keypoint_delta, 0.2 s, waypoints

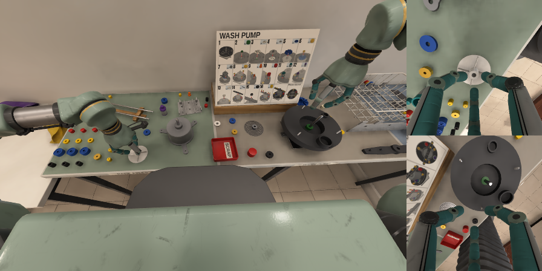R 413 348 361, 2 100 -3, 16 -3 -99, 45, tips 0 -30 146, 26 16 146, -26 16 146. L -291 506 251, 0 100 0, 84 0 -54, 31, tips 0 24 147, 20 -12 147, -20 -12 147. Base. Camera 558, 0 85 53, 100 0 0

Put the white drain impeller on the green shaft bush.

R499499500502501496500501505t500500500i500500500m500500500 L500520499497500503504500498i500500500m500500500 B500500500
